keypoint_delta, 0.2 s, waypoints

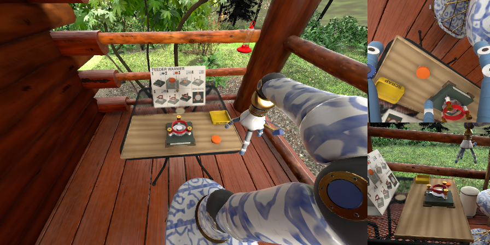R 263 442 330, 0 100 0, -98 0 -18, 142, tips 0 -82 147, 71 41 147, -71 41 147. Camera 1378, 0 73 69, 100 0 0

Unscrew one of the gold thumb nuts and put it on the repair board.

hold
